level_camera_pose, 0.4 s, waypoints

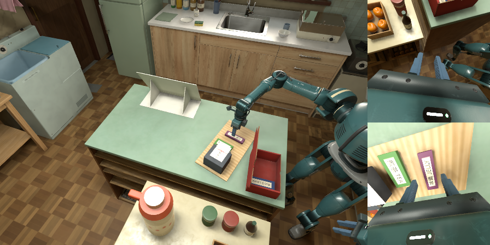R 316 1006 848, 0 100 -1, 59 1 81, 60. L 619 918 269, -37 83 43, 76 0 65, 30. Base. Camera 1945, 0 74 67, 100 1 0
R579751462500600499559501581060 L655730317463583543576500565030 B500500500

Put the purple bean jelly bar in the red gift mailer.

R580766462500600499560501580060
